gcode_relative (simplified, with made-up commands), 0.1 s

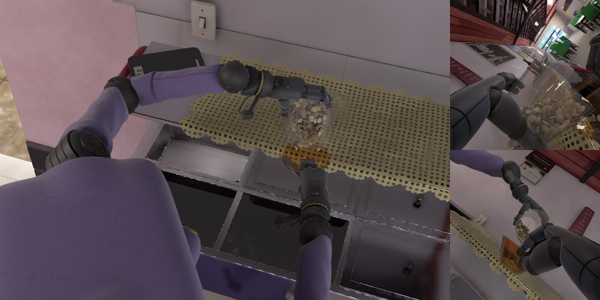R 529 233 1287, 29 71 -64, 25 59 77, 0, tips 17 36 105, 26 49 106, 7 49 106. L 574 357 1380, 59 -2 -81, -75 38 -55, 83, tips 16 16 101, 26 -97 104, 7 -97 104. Camera 44 -616 2379, 22 65 -73, 95 -30 2

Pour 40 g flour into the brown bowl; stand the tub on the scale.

T1 G91 G1 X0.1 Y0.5 Z-0.2 A0.0 B0.0 C0.0 S0.5
T2 G91 G1 X1.0 Y3.3 Z-1.7 A-2.1 B1.0 C0.0 S82.6
